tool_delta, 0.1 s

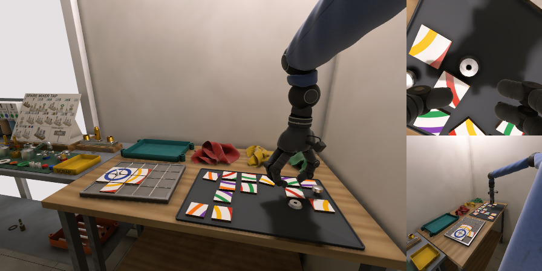R 268 313 521, -1 100 0, -97 -1 -26, 51, tips 0 -37 161, 15 36 162, -15 36 162. Base. Camera 390, 0 29 96, 100 1 0

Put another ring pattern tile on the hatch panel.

R530454518502501531501t500500500i500500500m500500500 B500500500
